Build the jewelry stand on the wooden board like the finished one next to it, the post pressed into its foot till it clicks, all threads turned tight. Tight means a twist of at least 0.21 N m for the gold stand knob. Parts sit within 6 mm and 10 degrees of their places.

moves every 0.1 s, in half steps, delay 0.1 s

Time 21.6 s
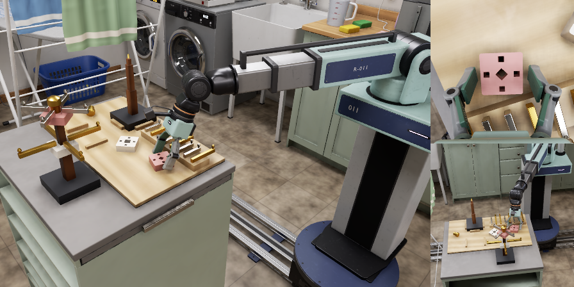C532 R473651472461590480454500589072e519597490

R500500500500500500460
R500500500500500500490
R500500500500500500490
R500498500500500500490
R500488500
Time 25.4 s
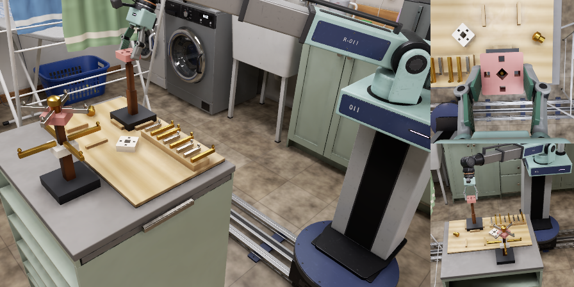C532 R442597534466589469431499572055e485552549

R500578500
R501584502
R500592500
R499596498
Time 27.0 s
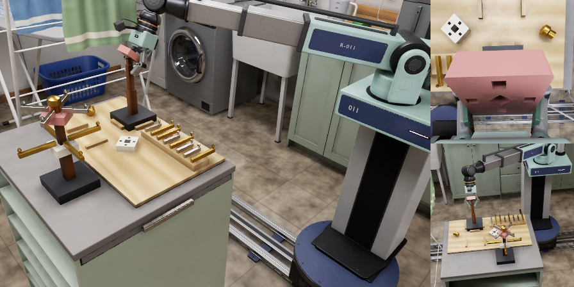C532 R443613535467589467430500572046e486566550

hold
hold
hold
hold
R498502501500500500510
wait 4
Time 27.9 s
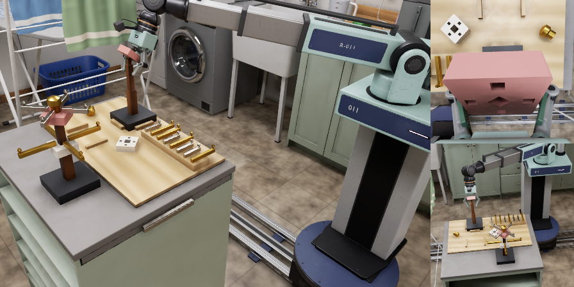C532 R443613535467589467430500572062e486566550

R502500499499500498490
hold
R500500500
hold
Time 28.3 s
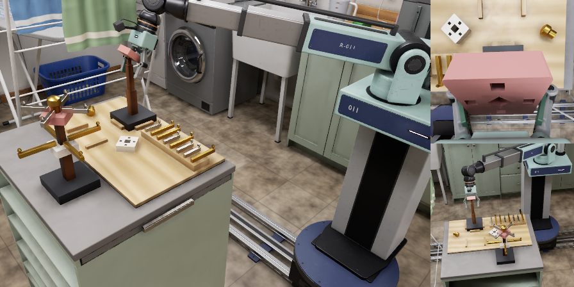C532 R443613535467589467430501572062e486566550

hold
hold
R498500501504500499500
R497500503510500492500
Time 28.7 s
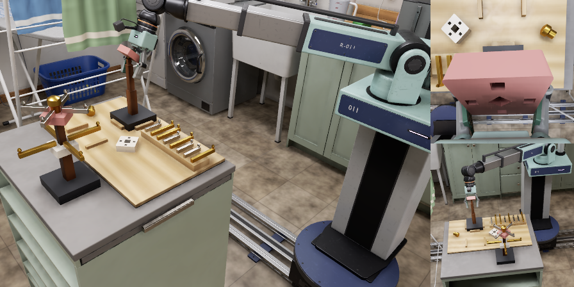C532 R443613535468589467430501572058e486566550

R500498506516502484500
R503498510522502476500
R508498510526502470500
R508496512530500469500
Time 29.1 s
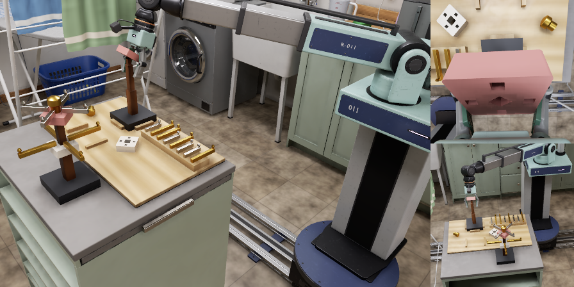C532 R443613536475594475431501572058e483564547

R498500501498500501500
R494502496
hold
hold
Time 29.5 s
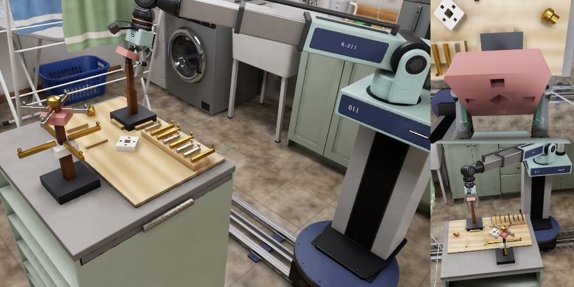C532 R444612536478595477431501572057e481562546

hold
hold
hold
R500502500503500497500
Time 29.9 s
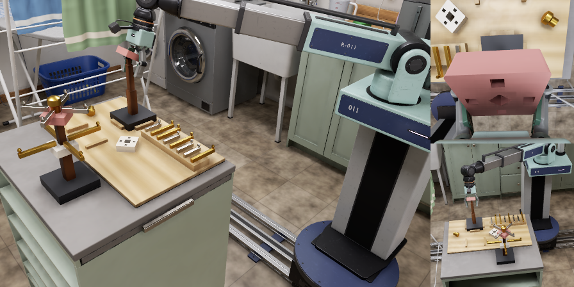C532 R444612536476594476431501572058e482562546

R501500502506502494500
R503498503511502490500
R504498505513502487500
R506498504516500484500
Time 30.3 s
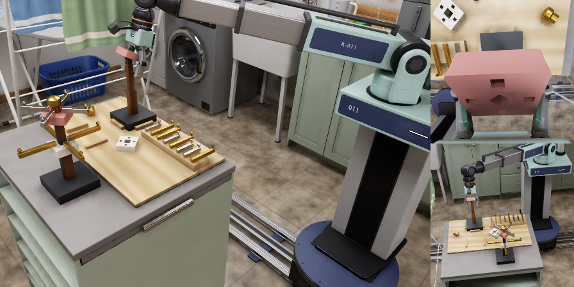C532 R444612536479596480431500573058e481562545

R506496506517500482500
R507496508518500479500
R507496508520500479500
R509496508520500479500
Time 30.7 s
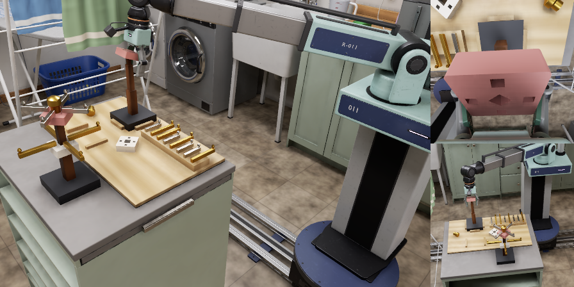C532 R445612537489599489431500573058e477560542

R509496508520500479500
R509496508519500481500
R507496508519500481500
R506494506519500481500
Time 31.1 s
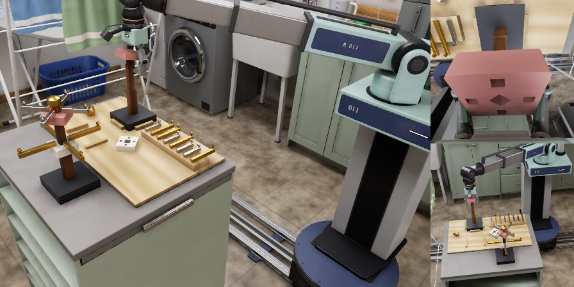C532 R446611539500600500431500573058e472558538

R506494506517500482500
R506494506515500482500
R506496506514500485500
R506496504513500487500
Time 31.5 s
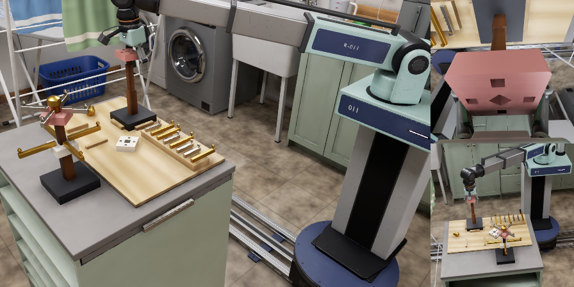C532 R447610540510599510431500573058e467558534

R503496503511500490500
R503498501
hold
R500500500501500497500
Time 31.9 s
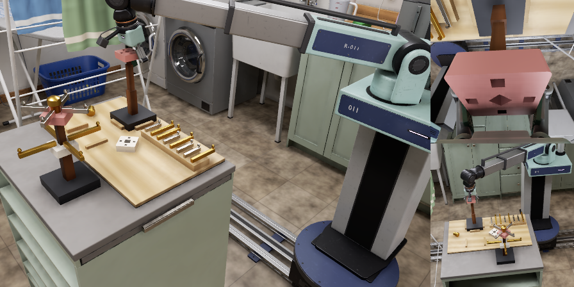C532 R448610540515598515431499573058e464558531

hold
hold
hold
R504502499
R506502498497502499500
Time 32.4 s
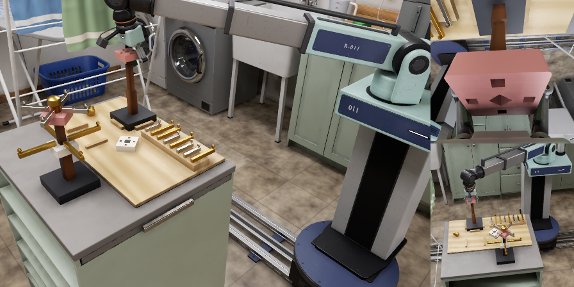C532 R448610540516598515431500573058e464558531

hold
hold
R502502499500500500500
hold
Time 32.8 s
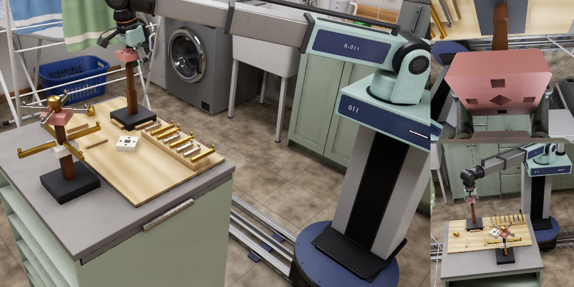C532 R449610540517598514432501573058e464558531

hold
R500502500500500500517
hold
hold
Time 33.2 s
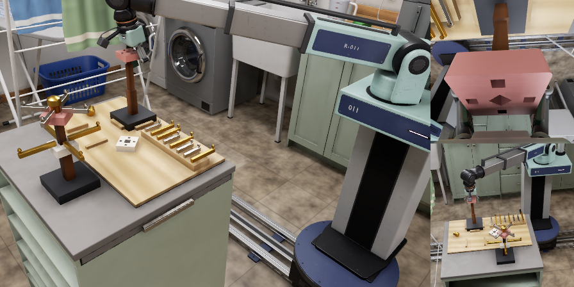C532 R449610540516598514432501573063e464558531

hold
R497488499499500503500
R495466497496500506500
R491452492487500513500
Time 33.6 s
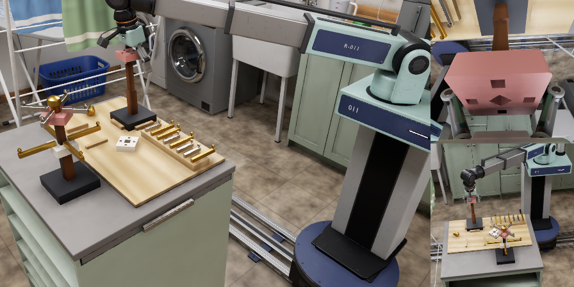C532 R449609540516598514432501573076e464558531

R487452487476498525500
R484462484466498536500
R482470483459498543500
R480474483458500545500
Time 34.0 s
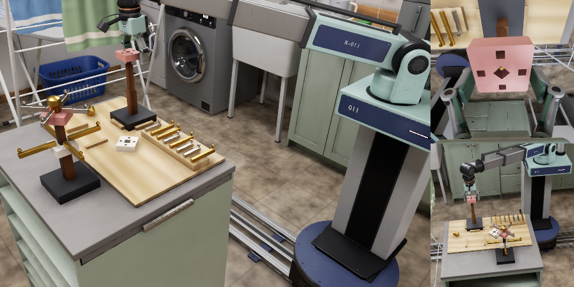C532 R447602538502600501431501573076e468551535

R480474483456500546500
R482476485460500545500
R485480486464500539500
R488484489474500530500
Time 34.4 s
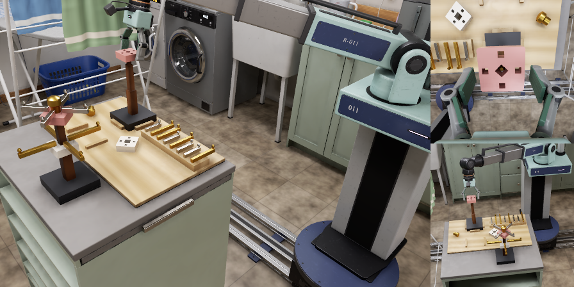C532 R444598535478595478431501572076e479549544

hold
hold
hold
hold
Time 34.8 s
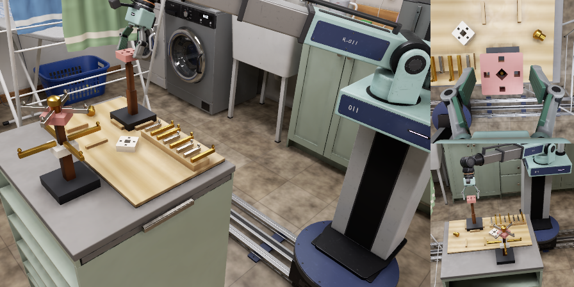C532 R442597534469590470431500572076e484551548

hold
R500500500500500500460
R500500500500500500460
R500500500500500500460
R500500500500500500460
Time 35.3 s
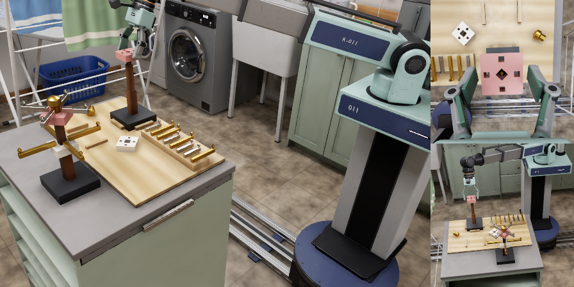C532 R442597534469590470431500572062e484551548

R500502500500500500460
R500500500500500500490
R500492500500500500490
R500476500500500500490
R505464490
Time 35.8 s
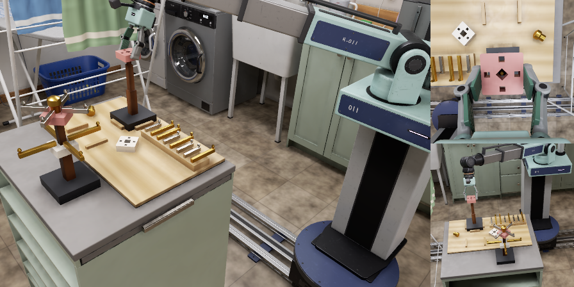C532 R442596534469590470431500572055e484551548

R512464473
R528480443
R543502406500502500500
R558526376500506500500
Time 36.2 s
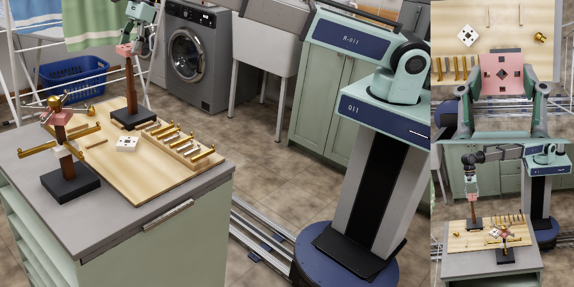C532 R444591531469590470431500572055e486546545

R566548361500510500500
R569564357500514500500
R569576362499518498500
R566586367499520498500
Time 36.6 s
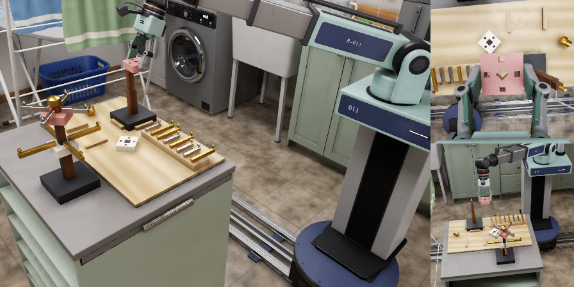C532 R454598510467590471434500575055e497552526

R564598374499522498500
R560608381500522500500
R559618390500520500500
R552628403500520500500
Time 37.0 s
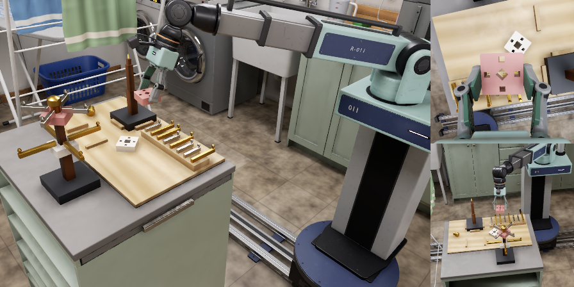C532 R464613489465590476444501583055e508565507

R547636417500518500500
R536636436500514500500
R524626458500510500500
R513604477
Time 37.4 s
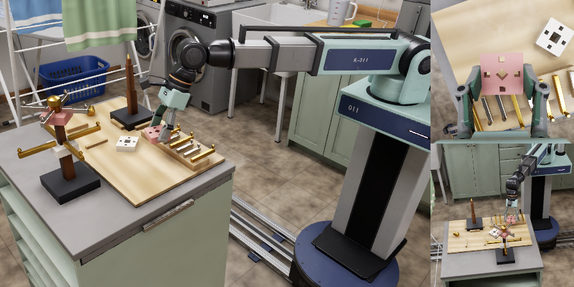C532 R472634475462590480453500588055e517583493

R507576489
R503548497
hold
hold
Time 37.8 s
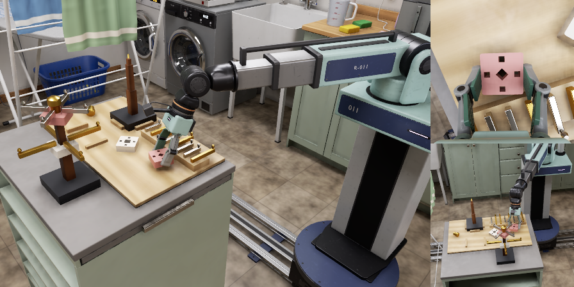C532 R473648472462590480455500589055e519595490

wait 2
R500500500
R500504500
R500508500
hold
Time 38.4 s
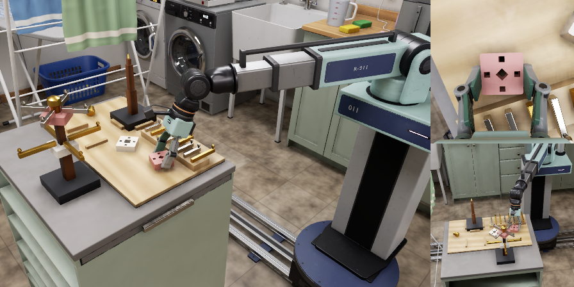C532 R473650472462590480455500589055e519596490

hold
hold
R500502500500500500517
hold
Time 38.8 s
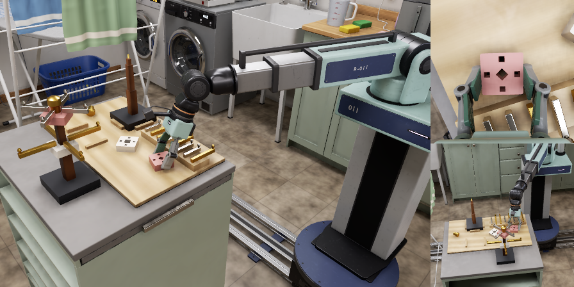C532 R473650472462590480455500589055e519597490

hold
hold
hold
hold
R500486500
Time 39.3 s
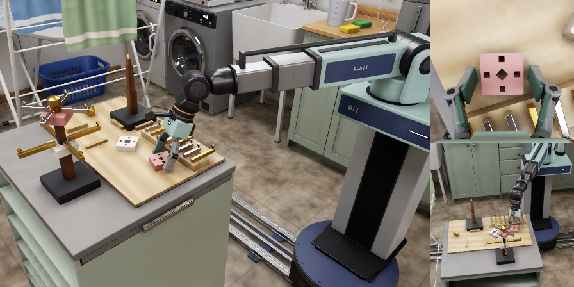C532 R473651472462590480455500589072e519597490

R500464500
R498448501509482503500
R495448504525450511500
R489458506537420517500
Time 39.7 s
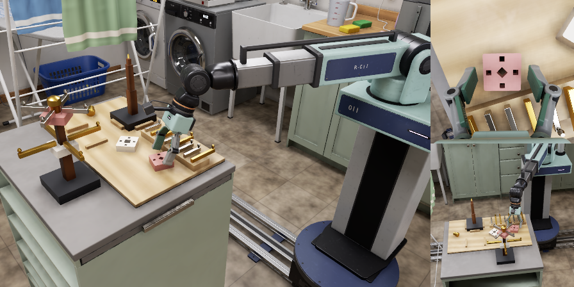C532 R473645472462590481451498587072e519594490

R482468508547400522500
R478478511550394524500
R477484512552392523500
R477490514553390521500
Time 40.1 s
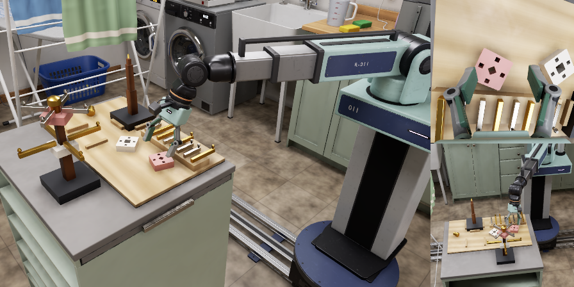C532 R470640473461590483416473547072e517589490

R477492514553390521500
R477494514553390521500
R477494512553390521500
R478496511554390518500
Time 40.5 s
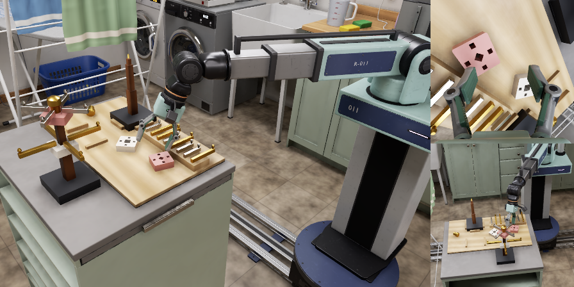C532 R467639475460591485411458482072e514587490

R478496511554392518500
R479498513554392518500
R479498513554392518500
R481498513556390516500
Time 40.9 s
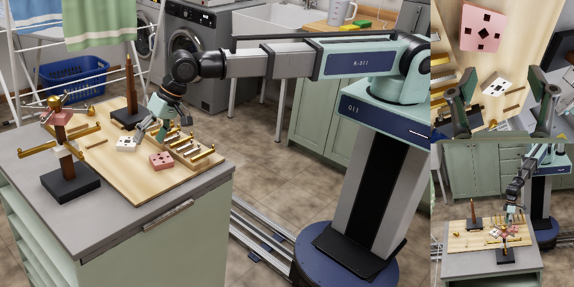C532 R463638477459590488445465424072e511587490

R481498513557390513500
R481498513557390513500
R481498513557392513500
R481498513557392513500
